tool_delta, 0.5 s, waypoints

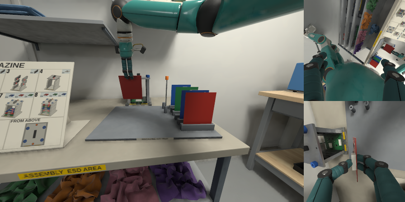R -109 16 517, -1 93 37, 4 37 -93, 5, tips 0 -12 144, 12 11 147, -12 11 146. L -242 144 -363, 21 58 79, -25 -75 62, 126, tips 0 75 145, 12 -74 147, -12 -74 147. Base. Head -46 16. Camera 229, 0 28 96, 100 0 0

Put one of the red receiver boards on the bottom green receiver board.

R475517517542499500495t500530481i500472485m500474485 L500500500 B500500500
